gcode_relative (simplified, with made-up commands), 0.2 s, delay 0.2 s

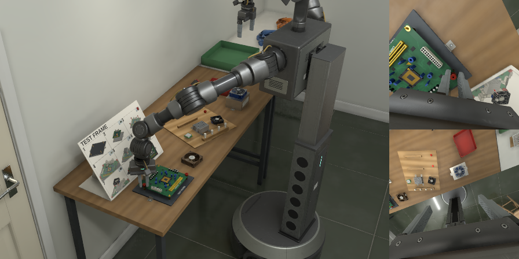R 377 -92 489, 0 0 -100, 0 -100 0, 110. L 354 765 48, 0 0 -100, 72 70 0, 18. Base. Camera -741 1875 1400, 49 -67 -56, -80 -60 1

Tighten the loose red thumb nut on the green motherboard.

T2 G91 G1 X9.5 Y-9.2 Z0.0 A0.0 B0.0 C0.0 S17.4
M100 (base) -0.1 0.0 0.1
